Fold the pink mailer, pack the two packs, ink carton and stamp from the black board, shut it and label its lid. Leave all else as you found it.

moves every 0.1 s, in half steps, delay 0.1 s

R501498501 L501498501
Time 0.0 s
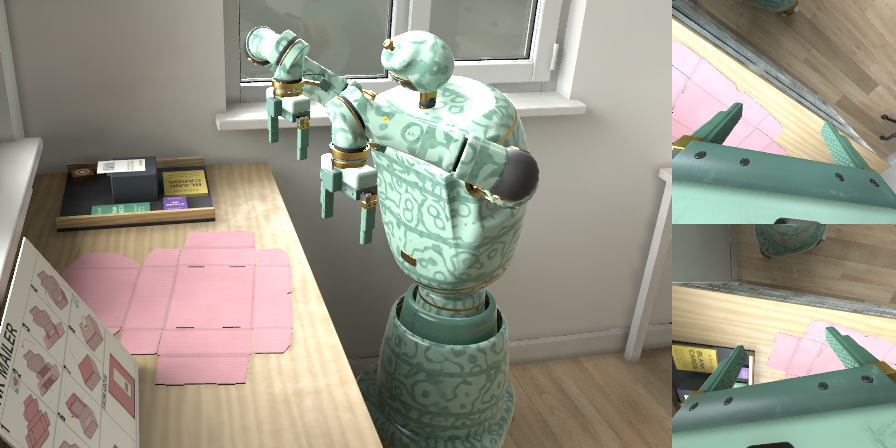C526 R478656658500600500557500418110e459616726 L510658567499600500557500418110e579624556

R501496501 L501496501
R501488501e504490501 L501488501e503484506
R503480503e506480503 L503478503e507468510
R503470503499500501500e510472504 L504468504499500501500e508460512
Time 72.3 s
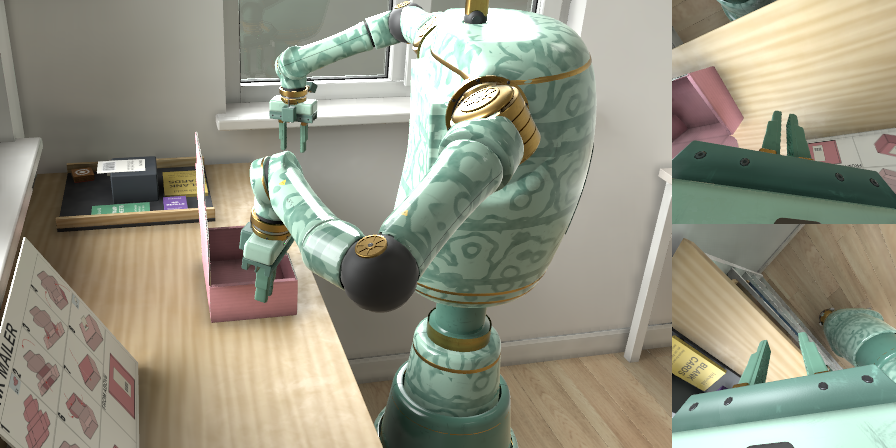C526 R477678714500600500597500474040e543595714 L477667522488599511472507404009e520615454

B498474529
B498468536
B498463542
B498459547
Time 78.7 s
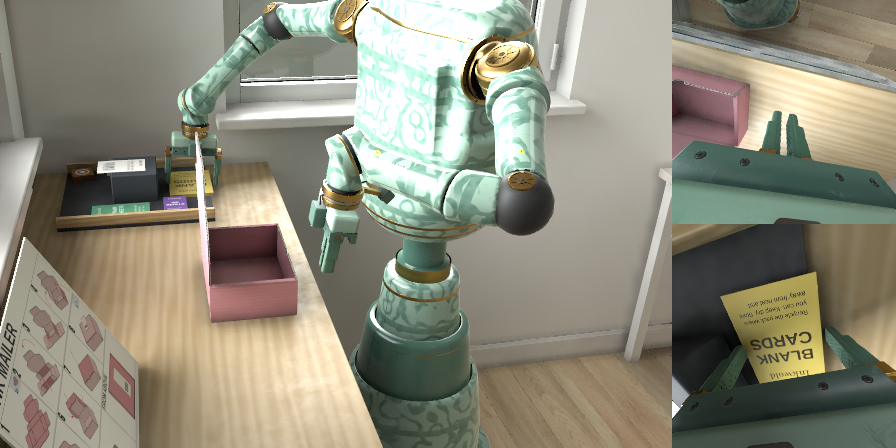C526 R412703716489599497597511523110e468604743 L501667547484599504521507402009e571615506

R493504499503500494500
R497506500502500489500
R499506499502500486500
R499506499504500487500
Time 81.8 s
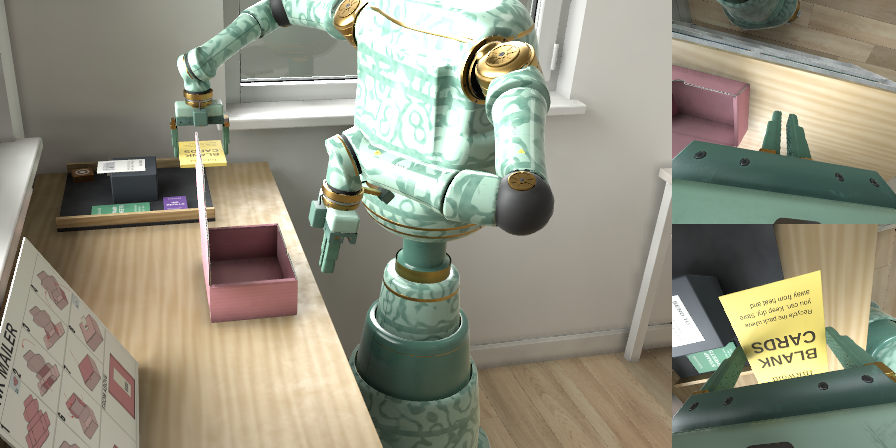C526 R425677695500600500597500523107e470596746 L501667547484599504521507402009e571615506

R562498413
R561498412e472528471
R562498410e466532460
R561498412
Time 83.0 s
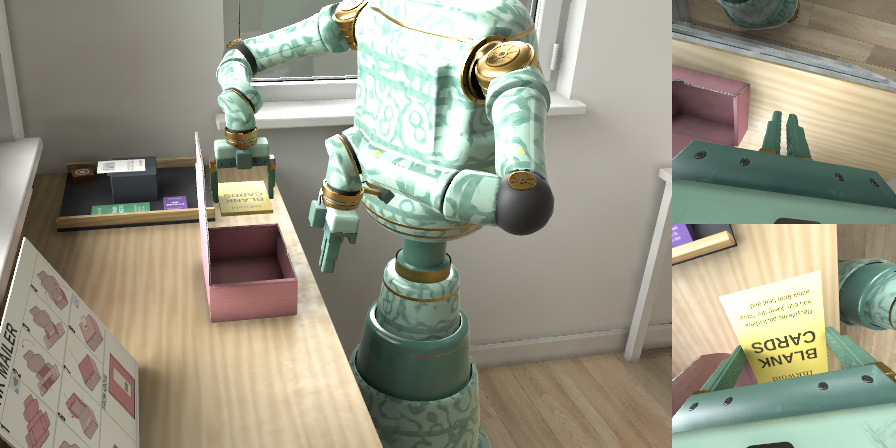C526 R457677628500600501598500522107e447620700 L501667547484599503521507402009e571615506

R526500396
R525502397
R521518402
R517538412
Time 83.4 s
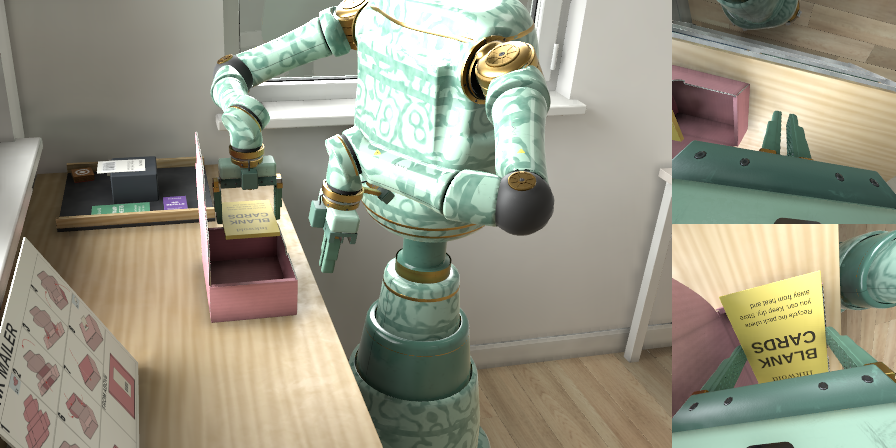C526 R462679605500600501598499522107e447623676 L501667547484599503521507402009e571615506

R506566438
R497588465
R495590485
R496578493
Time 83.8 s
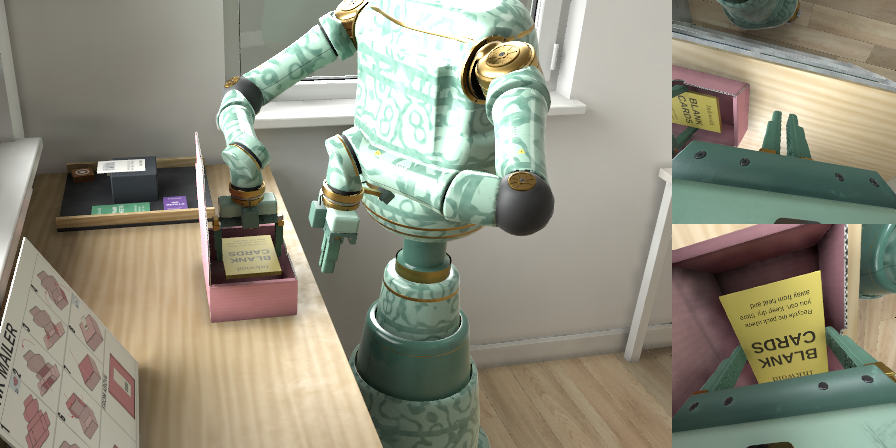C526 R462696595500600501598499522107e455633666 L501667547484599504521507402009e571615506

R496562499
R497546503499502501510
R500526503
hold
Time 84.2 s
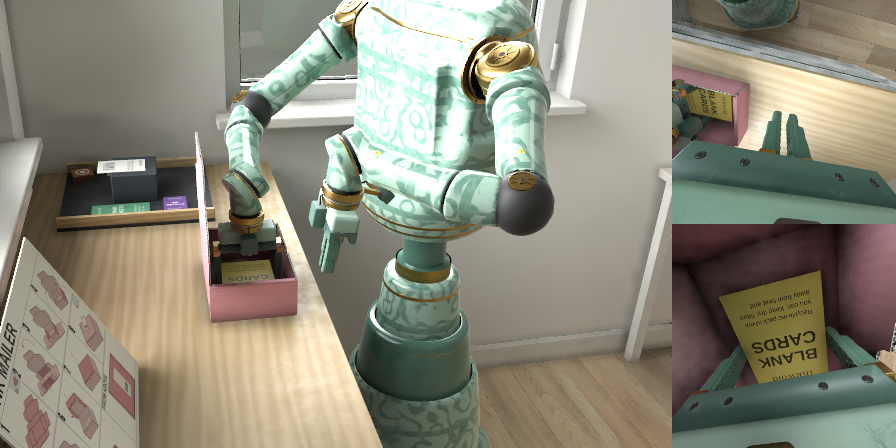C526 R461706595500600500598500521110e458637666 L501667547484599504521507402009e571615506

hold
hold
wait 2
R499454501
R497410503
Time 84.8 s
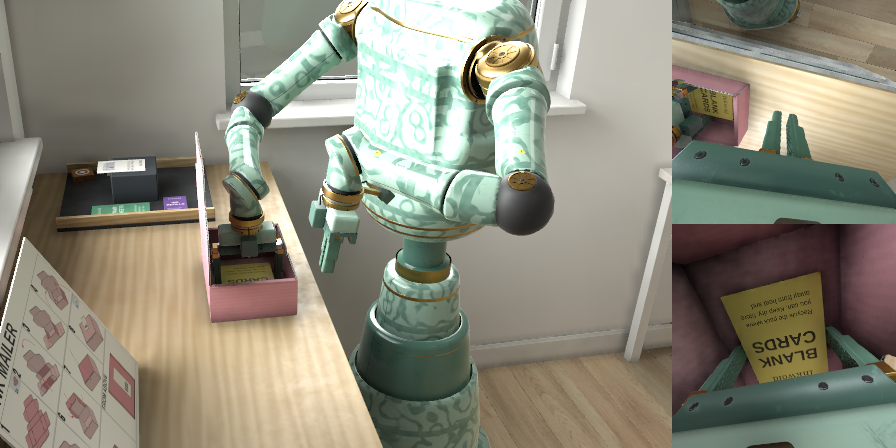C526 R461706595500600500598500521110e458637666 L501667547484599504521507402009e571615506

R496396513
R497406527500502500492
R492430547501516499500
R487456567501530499486e477474560
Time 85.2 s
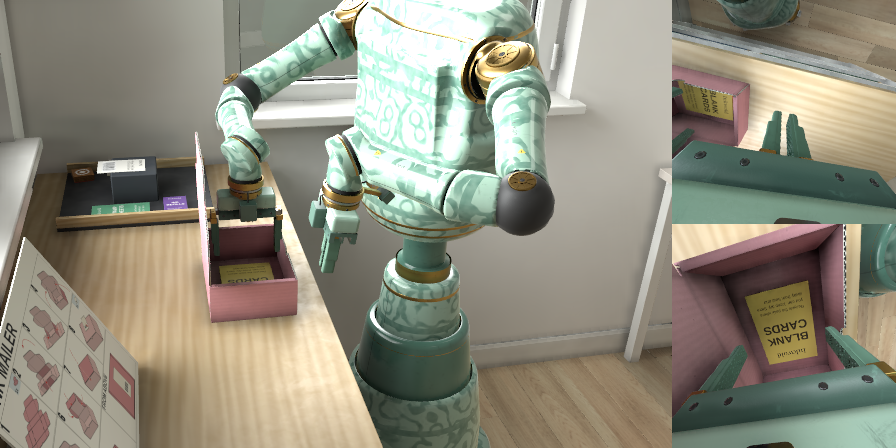C526 R461684599499600499598501519102e449626673 L501667546484599504521507402009e572615506

R486474583501534499500e484484578
R485486595501536499492
R484490600503538500500
R484492600503538500492
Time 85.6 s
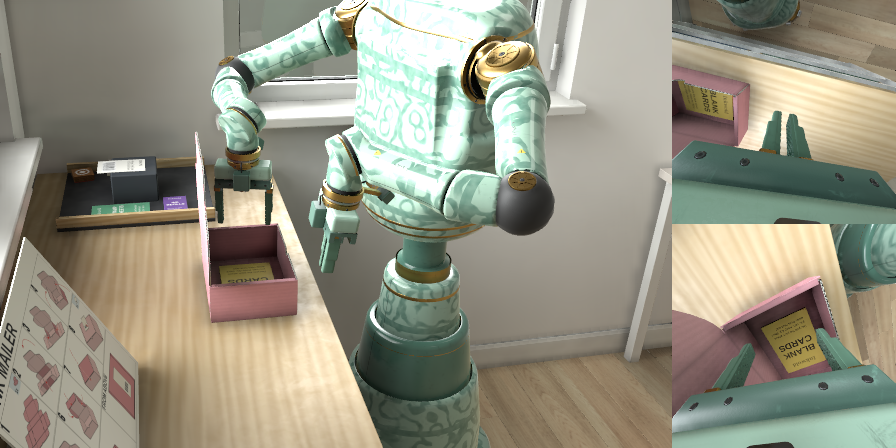C526 R457679618500600499600500492086e447622692 L501667547484599504521507402009e572615506

R484492600501536499500
R482492598501536499493
R478492594501536499500
R469492589501538499492
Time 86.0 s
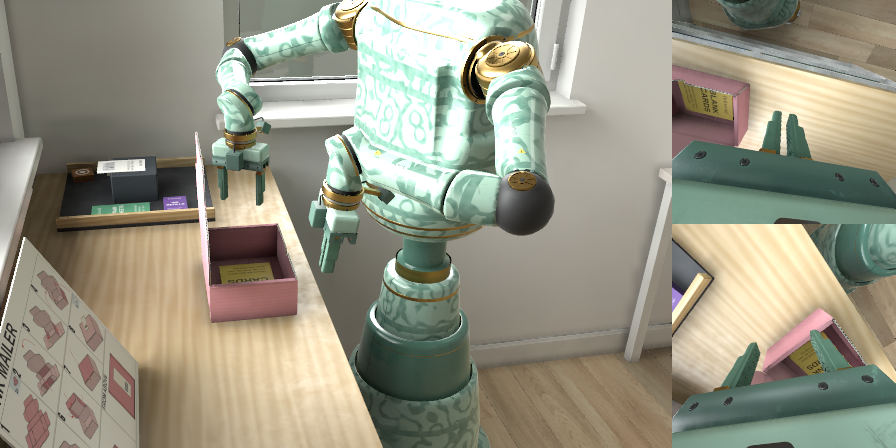C526 R454677636500600499595500468071e449618709 L501667547484599504521507402009e572615506

R455494575503538500500
R441498560503536500492
R425498548500536500500
R415500538500536500492
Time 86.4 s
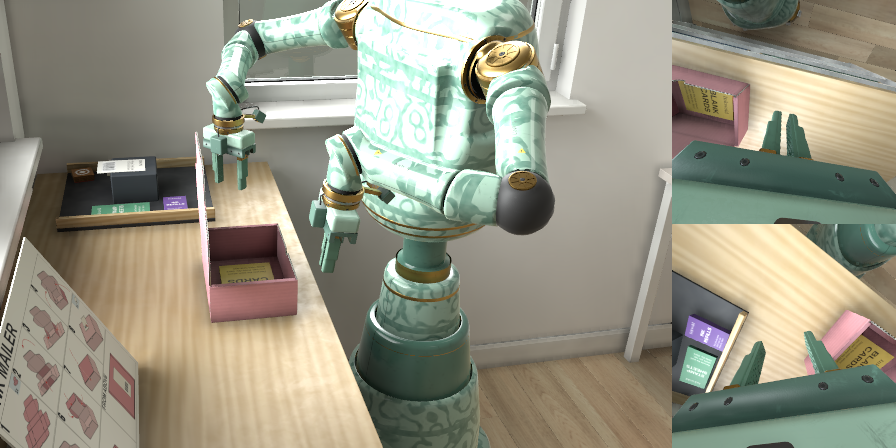C526 R442676655500600500580500440055e455610726 L501667547484599504521507402009e572615506

R411500534500536500500
R408500532501536501493
R408500532501536501500
R406498533501536501492
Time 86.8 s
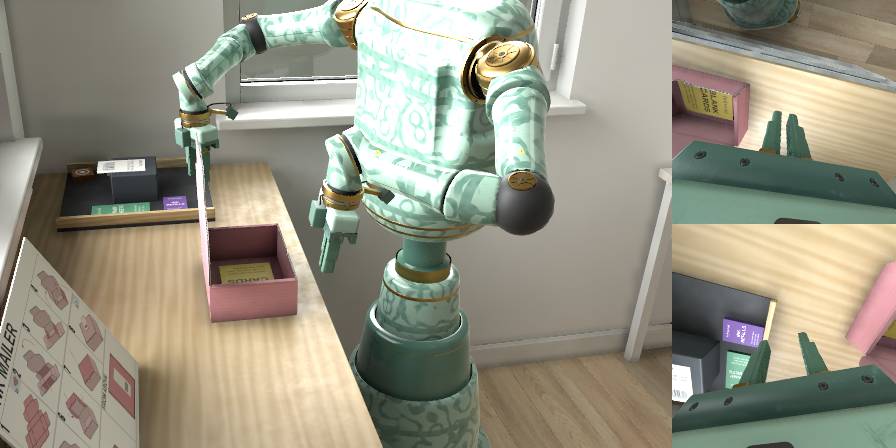C526 R422677662501600500560500420040e454609725 L501667547484599504521507402009e572615506

R406500533501536501500
R409502530500536503492
R410504529500536503500
R415514524501532501500
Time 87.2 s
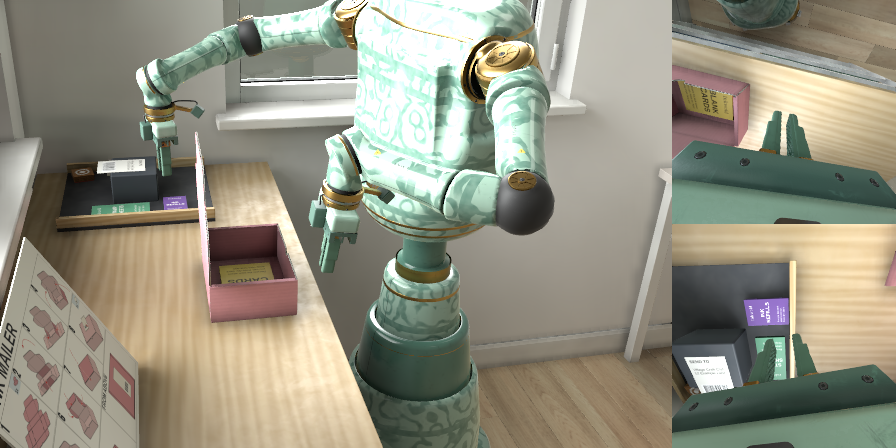C526 R402677670501600500535500406024e451610719 L501667547484599504521507402009e571615506

R431544512501520501500
R448568500500508503500
R467562497
R489542498
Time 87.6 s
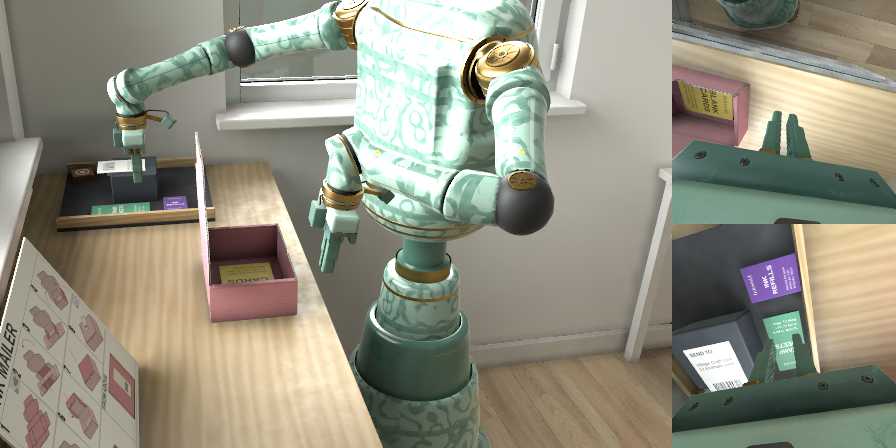C526 R388686673501600500522499403024e448614709 L501667547484599503521507402009e571615506

R499520499
hold
R501500499
hold
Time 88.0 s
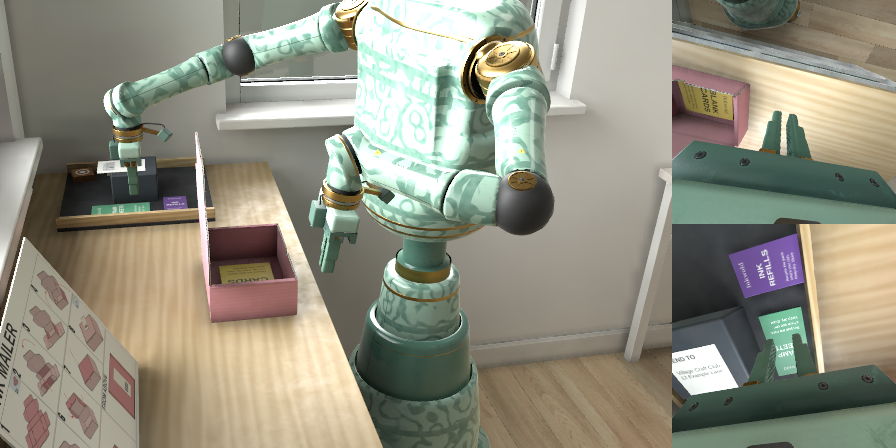C526 R387691673500600500523500403024e448617706 L501667547484599504521507402009e571615506

R500506500
R496534499
R490560496
R493556496500500500500
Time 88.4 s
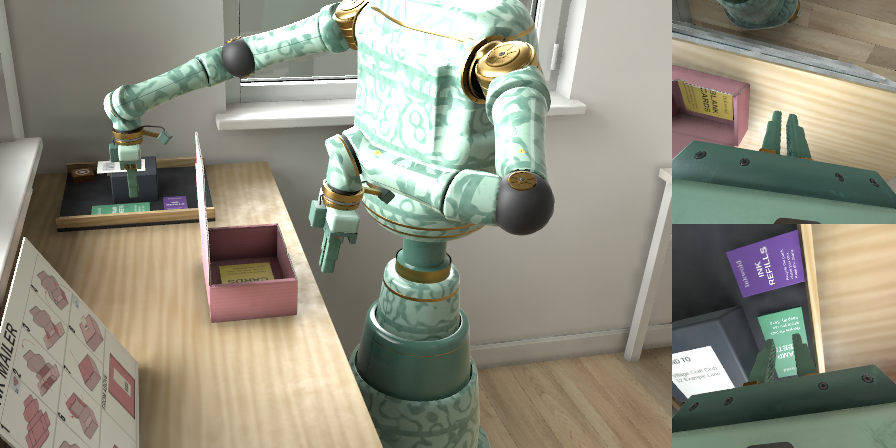C526 R386696672500600500523500403024e448620701 L501667547484599504521507402009e572615506

R499534499
R500518500
R501510501
R510508504
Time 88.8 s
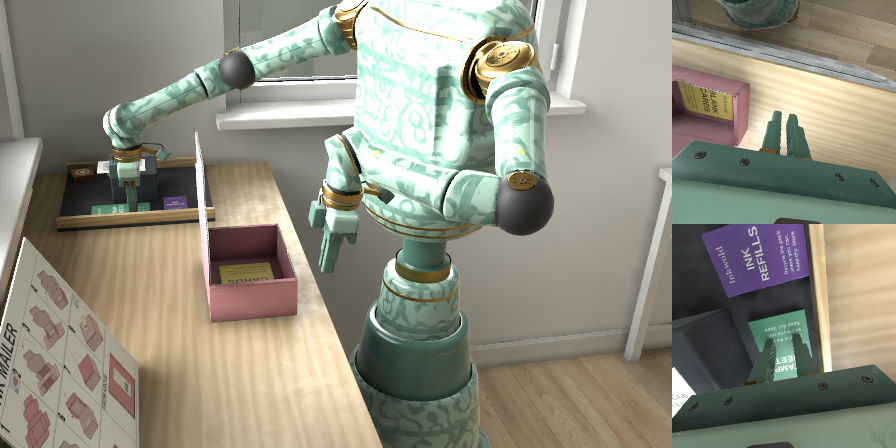C526 R385703672500600500523500403024e448623697 L501667547484599504521507402009e571615506

R523508508
R539508514
R547508520
R555508524
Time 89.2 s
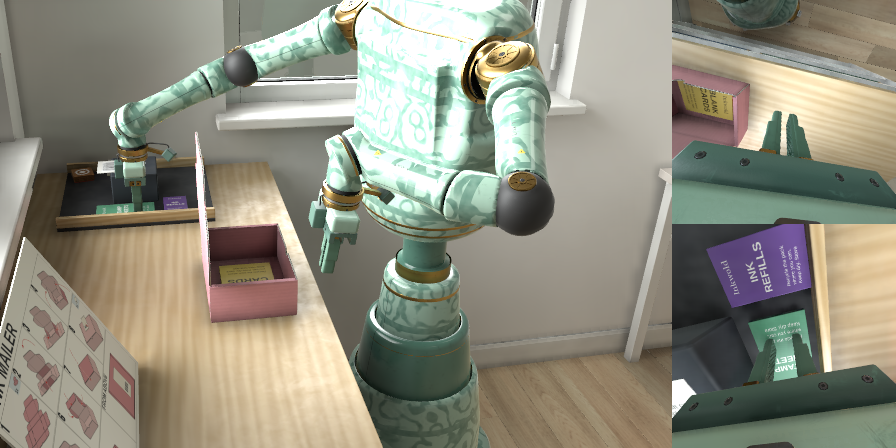C526 R390703674499600500523500403025e451622708 L501667547484599504521507402009e571615506

R557508523
R557508523
R555508524
R545508520
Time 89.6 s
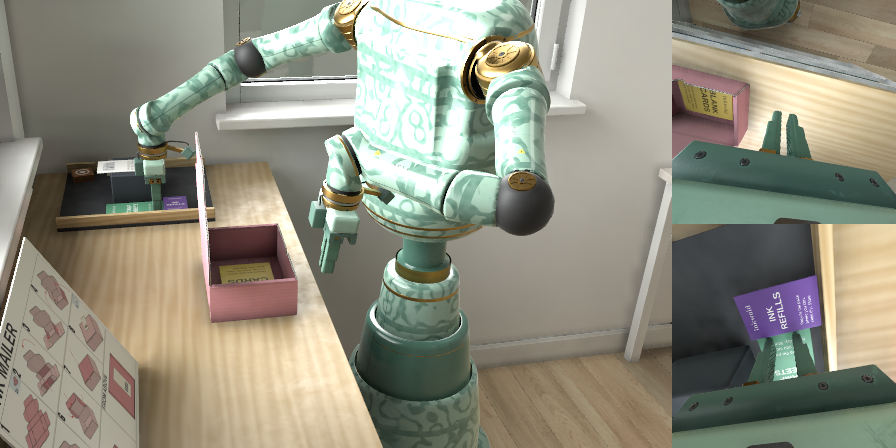C526 R401703678499600500523500403025e455620720 L501667546484599504521507402009e572615506

R535506516501500496516
R517492508
R507476504500500497540
R503456500500500500540
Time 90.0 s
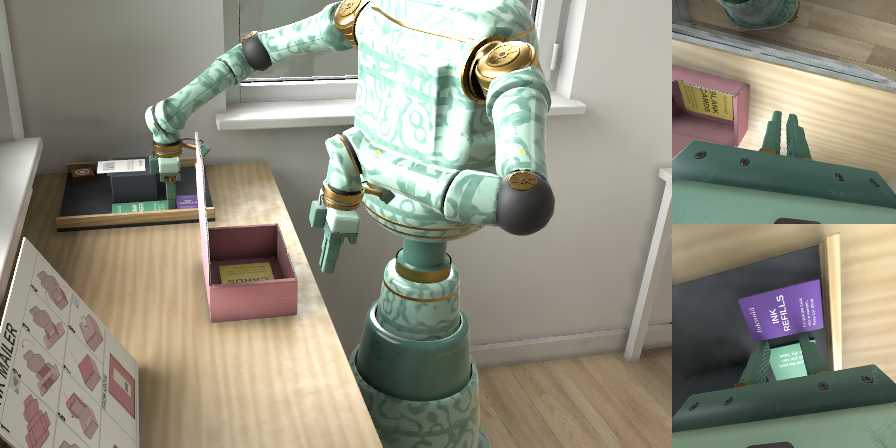C526 R406702680500600500523500403055e457617725 L501667547484599504521507402009e571615506

R503444500500500500515
R500462500
hold
hold
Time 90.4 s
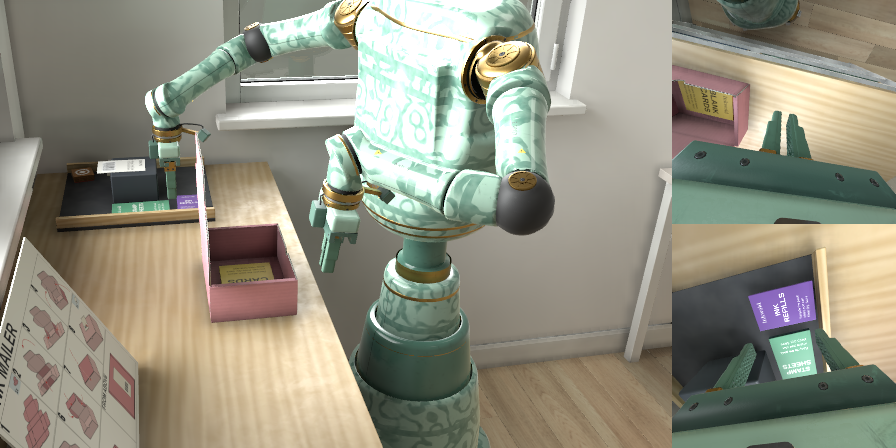C526 R407693681500600500523500403084e457614727 L501667547484599504521507402009e572615506

hold
R484524493498498511500
R470546486495496520500
R477548489496496516500
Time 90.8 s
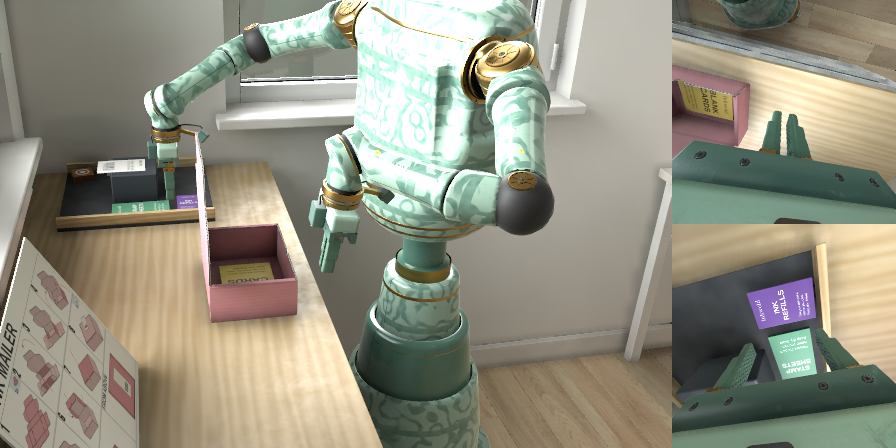C526 R404697679495600499524500403084e457617725 L501667547484599504521507402009e572615506

R490536496
R497524503
R499514504
R499508504
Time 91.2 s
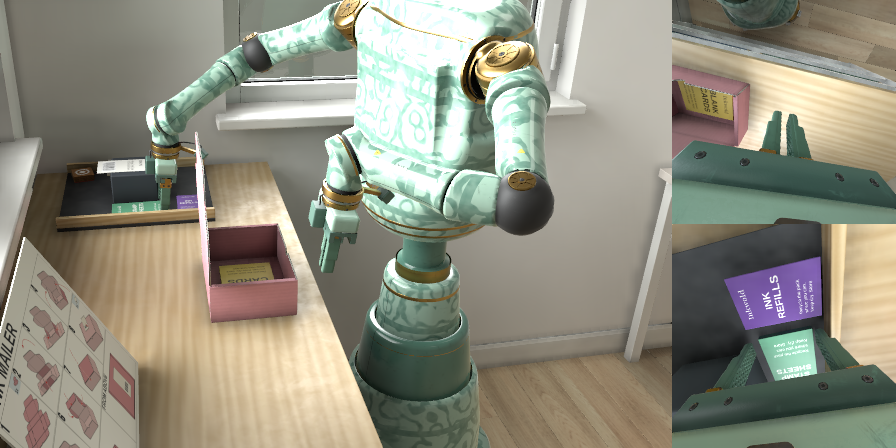C526 R402704679490599498525500403083e457620723 L501667547484599504521507402009e571615506

hold
hold
R500502503500500500477
hold
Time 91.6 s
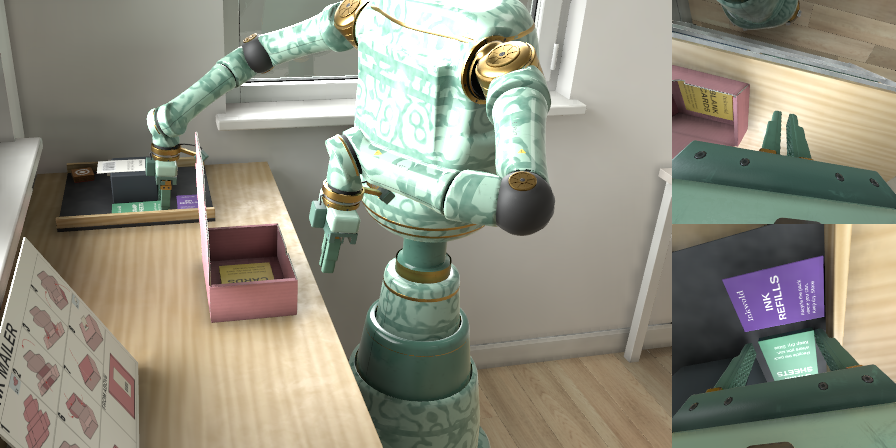C526 R402705679490599498525500403083e457620723 L501667546484599504521507402009e572615506

hold
hold
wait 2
R499494501
R499482501
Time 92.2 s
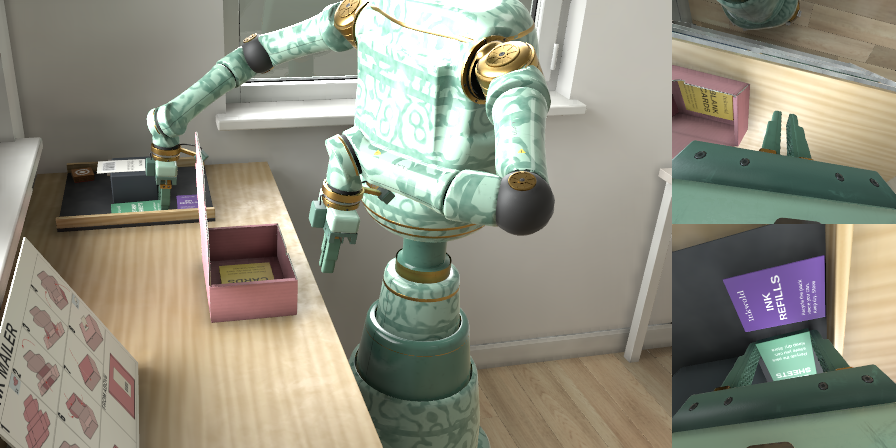C526 R402705679490599498525500403070e457620723 L501667547484599504521507402009e571615506

R500458500
R501432499
R500436500
R500470500
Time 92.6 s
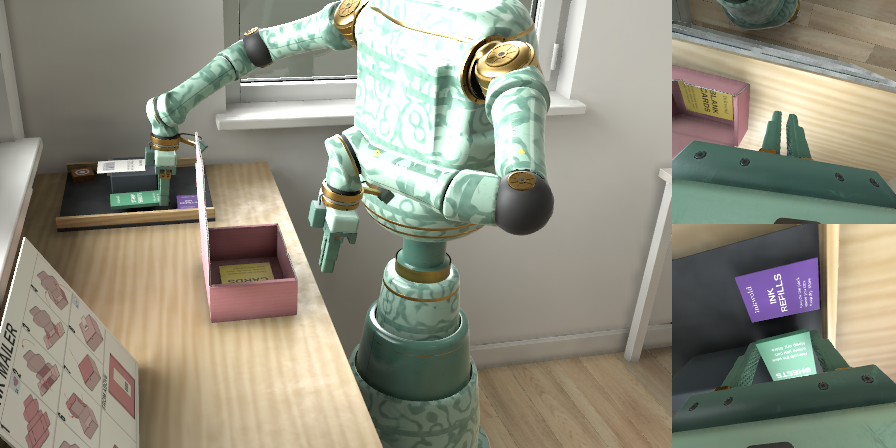C526 R401696679489599498525500403070e457616726 L501667547484599504521507402009e571615506

hold
hold
R501498499
hold
hold
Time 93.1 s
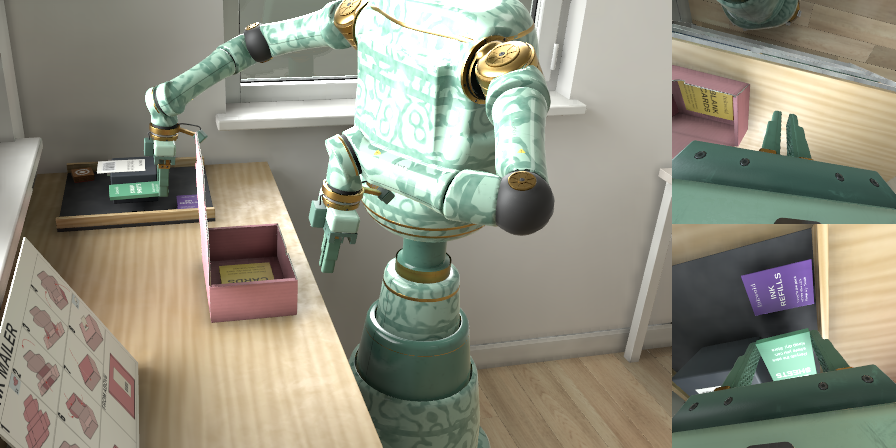C526 R402692679490599498525500403070e457614727 L501667547484599504521507402009e571615506

R500476500500484500500
R503452500500468500500
R507446498499462501500
R514452497499460501500
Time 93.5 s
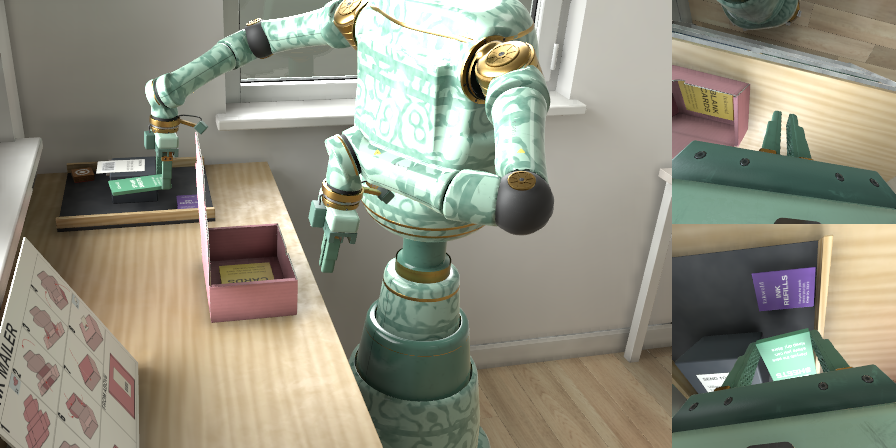C526 R403685679491599495543500409070e458611730 L501667547484599504521507402009e571615506

R528466496500460500500
R538478497500462500500
R548486495500462500500
R555492494499462499500
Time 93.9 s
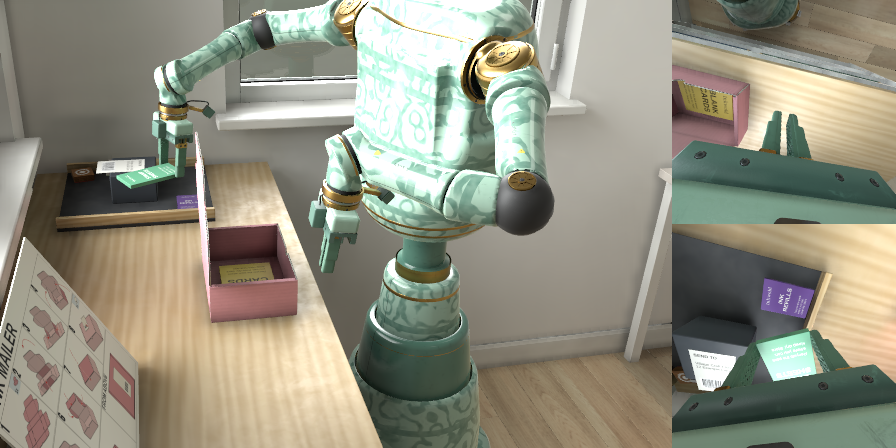C526 R411679678492599493568501426070e461607735 L501667547484599504521507402009e571615506

R559494495499464499500
R558496497501464499500
R559496495501462499500
R559496495499462499500
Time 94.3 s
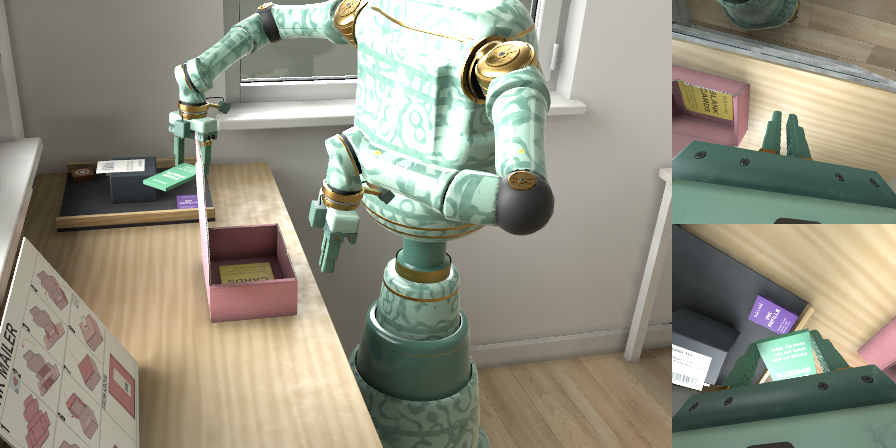C526 R424678677494599492586501449070e464603740 L501667547484599504521507402009e571615506

R558496494499462499500
R558496494499462499500
R553496490500464500500
R547496481500462500500
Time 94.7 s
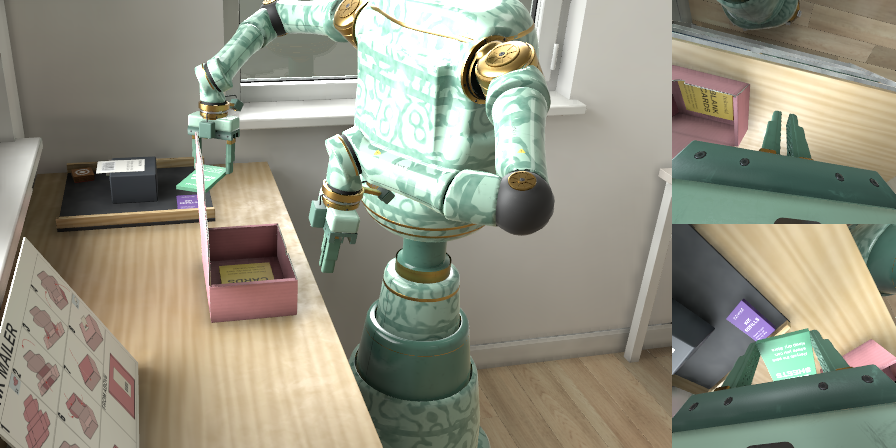C526 R435678675497599490596500473070e467601742 L501667547484599504521507402009e571615506

R547498467500462500500
R548498452499464499500
R543498436500462500500e470530464
R536498424500464500500
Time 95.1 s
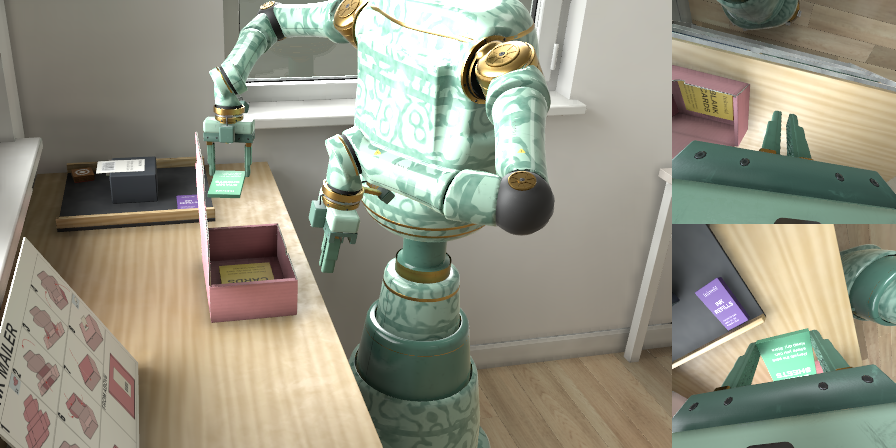C526 R445677667500599489600500501070e465604741 L501667547484599504521507402009e571615506

R531500414500472500500
R531500408499480499500
R528500403499488499500
R525500397
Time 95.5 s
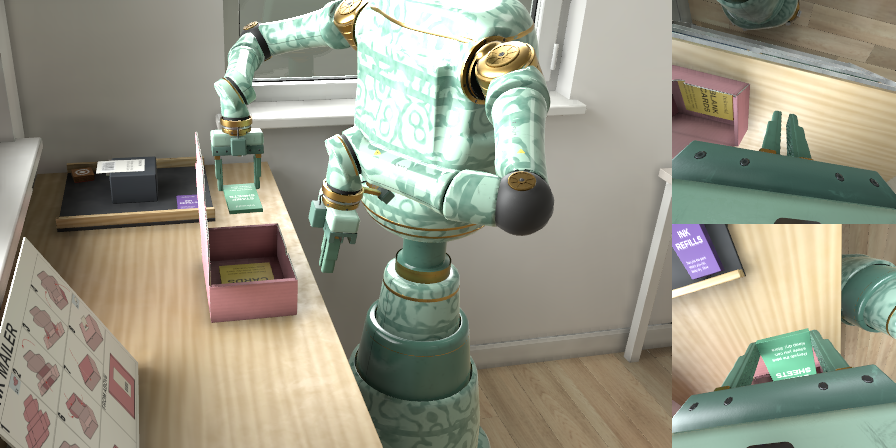C526 R453678644503599490598500522070e454616722 L501667547484599503521507402009e571615506

R525500394
R525502394
R525508394
R521518402499500501500
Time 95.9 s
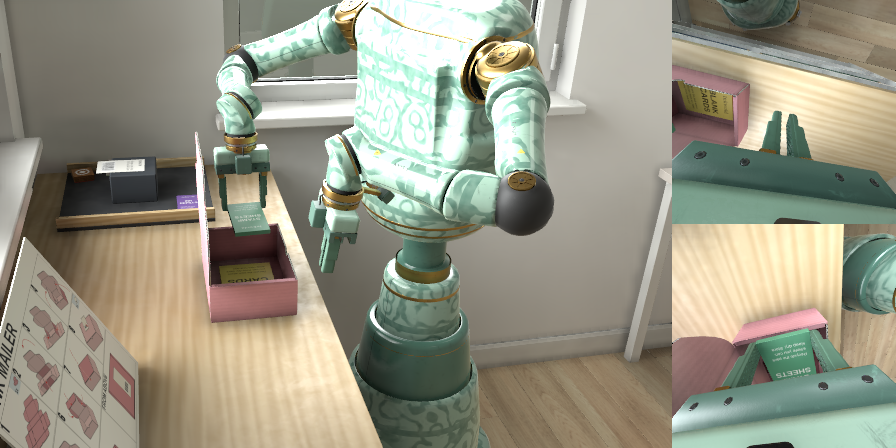C526 R458679620503599490598499522070e448623697 L501667547484599503521507402009e571615506

R510550427
R501580455
R495588479
R493580493
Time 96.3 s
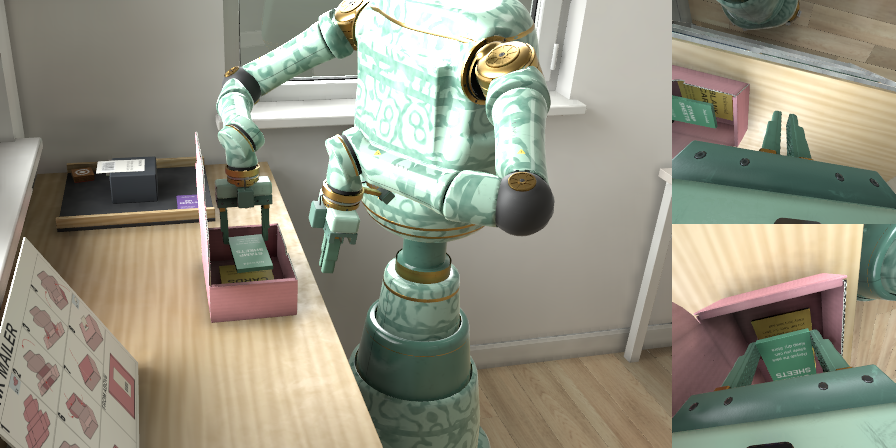C526 R459694608503600490598500522070e452632685 L501667547484599504521507402009e571615506

R494564500
R499546501499502501511
R500526503
hold
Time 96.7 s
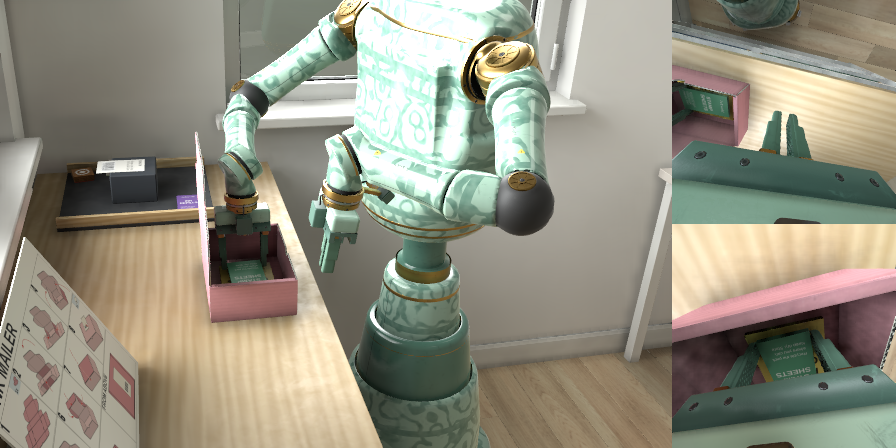C526 R458704608502599490598500521081e455637685 L501667547484599504521507402009e571615506

hold
hold
hold
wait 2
R499456501
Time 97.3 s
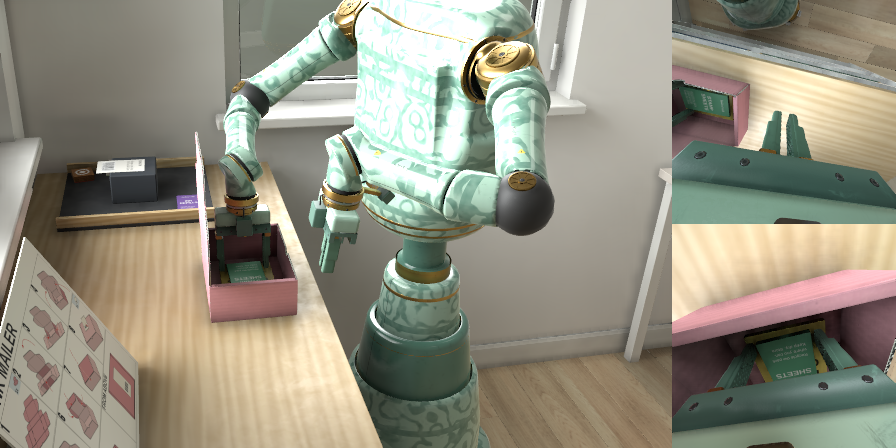C526 R458704608502599490598500521081e456637685 L501667547484599504521507402009e571615506

R499414504
R498402517
R496412534
R489434561503498500500
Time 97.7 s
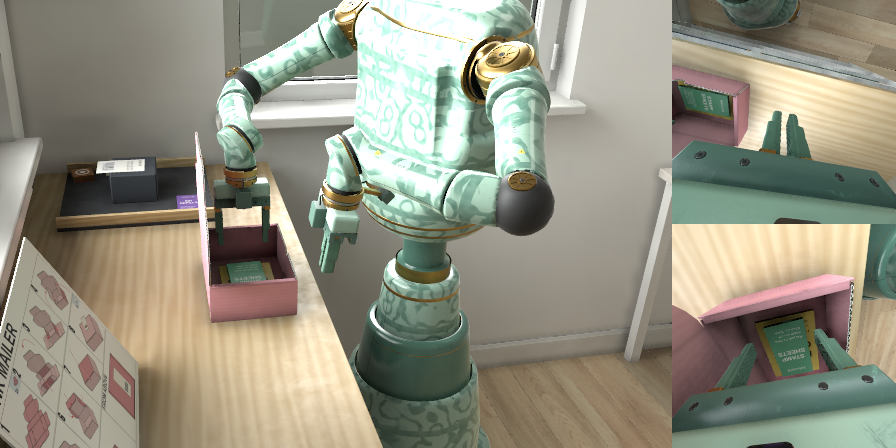C526 R457685612502599489598501521081e450628690 L501667546484599504521507402009e571615506

R486458585506498500497
R485476595506500500500
R484484600
R482488601504500498500
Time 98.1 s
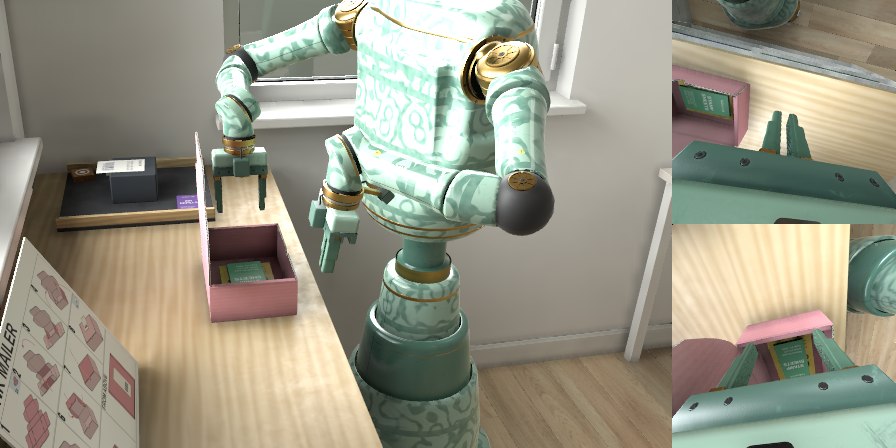C526 R454679632501600492598501522078e450620709 L501667547484599504521507402009e572615506

R479490598506500500497
R468492596506500500500
R457494591
R443498581504500501500
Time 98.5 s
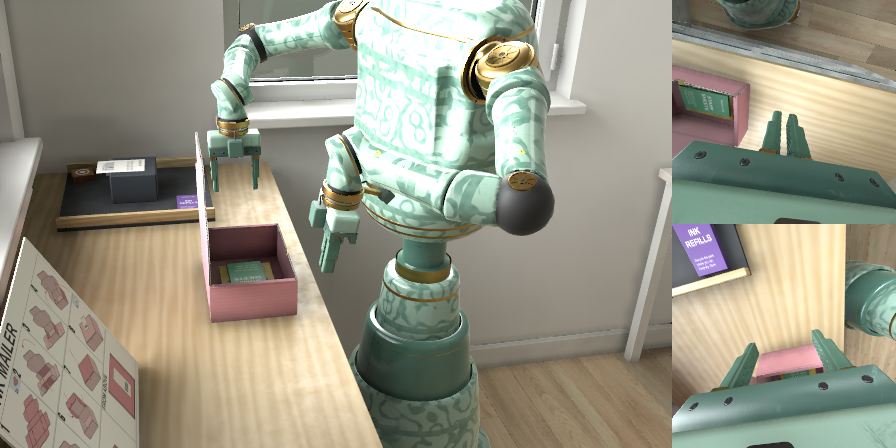C526 R447677653501600495598500522075e456612727 L501667547484599504521507402009e572615506

R430500572504500501500
R425500566506502500500
R423500565504502501497
R423502565504500501500
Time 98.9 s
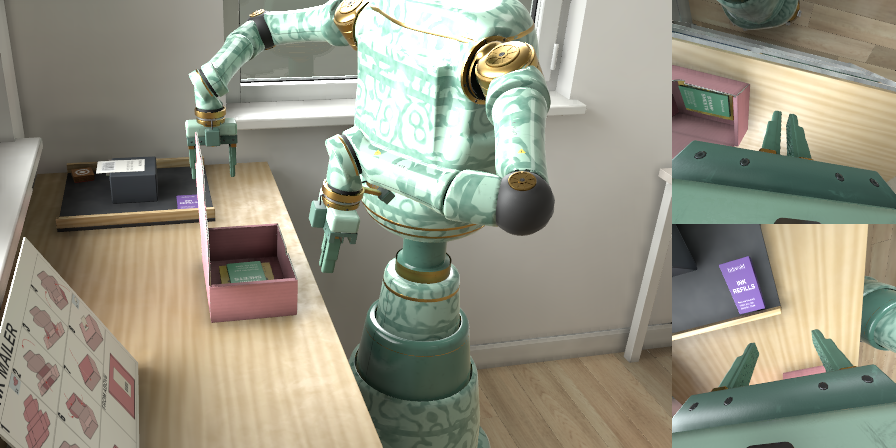C526 R431677668501600498598500521072e460606734 L501667547484599504521507402009e572615506

R427506563
R442530550
R462556532503500503500
R481554515
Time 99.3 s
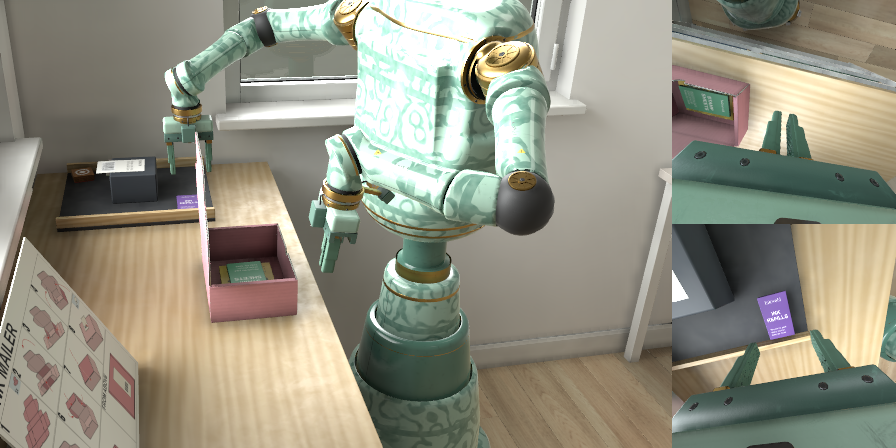C526 R418684680501600500598500521072e460608734 L501667547484599504521507402009e571615506

R497536503
R504516498
R503504500
hold
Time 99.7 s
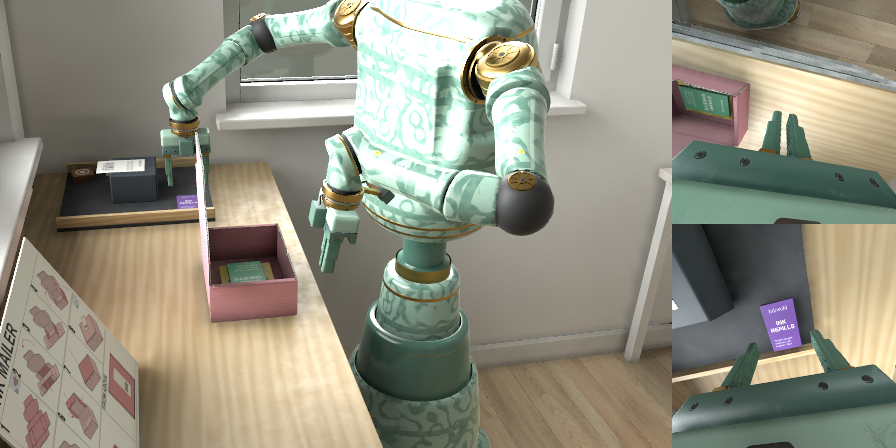C526 R417689680500600500598500522072e460610733 L501667547484599504521507402009e571615506

hold
R499532501500500500495
R496562504
R497558503
R499540501
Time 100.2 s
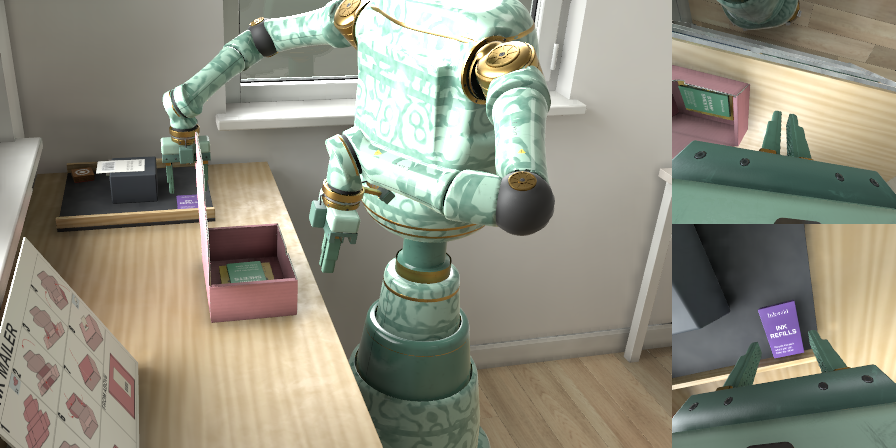C526 R417697681500600500598500521067e460614731 L501667547484599504521507402009e571615506

R503532500
R503526500
R500516500500498500500
hold
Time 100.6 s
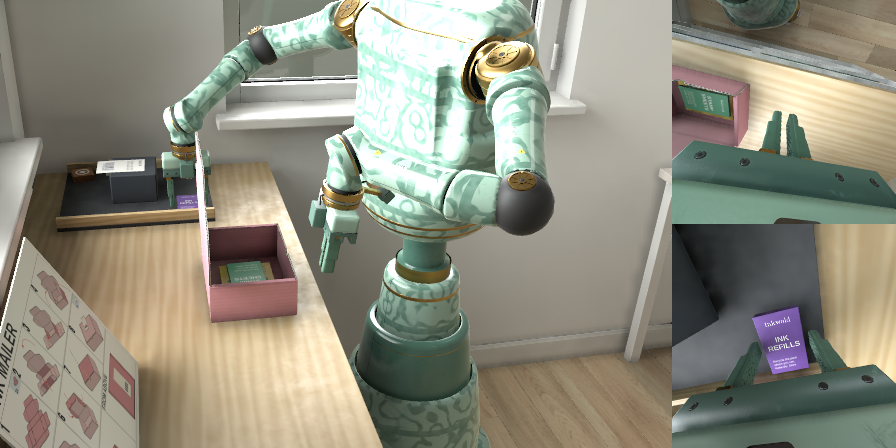C526 R417704681500600500598500522067e460617729 L501667547484599504521507402009e571615506

hold
R501498501500500500478
hold
hold
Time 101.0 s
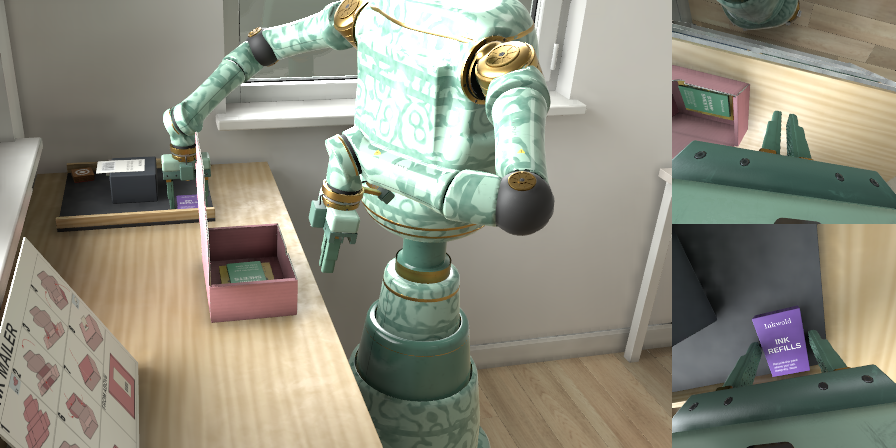C526 R417704681500600500597500522056e460617729 L501667547484599504521507402009e571615506

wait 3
R500498500
R500488500
R500472500
R500446500
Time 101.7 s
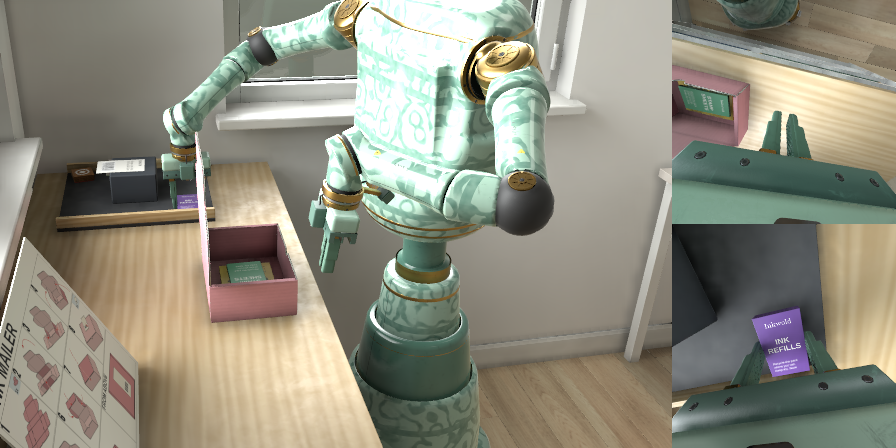C526 R416702681500600500597500522054e460616730 L501667547484599504521507402009e571615506

R501430499
R500452500
R501484501
hold
